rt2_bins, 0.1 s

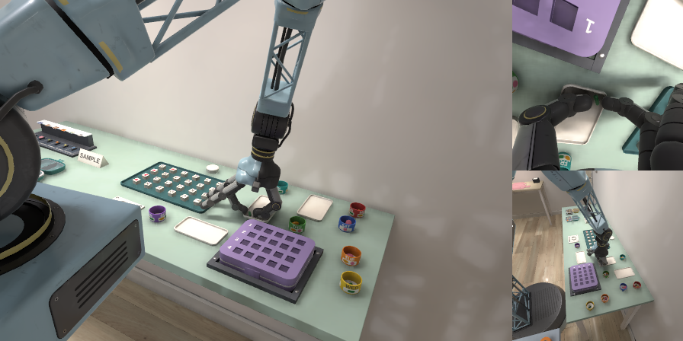R 649 -125 11, -2 13 -99, -15 98 13, 13, tips 0 -20 158, 30 123 158, 0 16 160, -30 121 160. Camera -148 -350 552, 87 23 -44, 29 -96 6

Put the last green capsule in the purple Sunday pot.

0 128 128 127 128 128 128 245 128 130 128 128 128 128 128 127 128 128 128 128
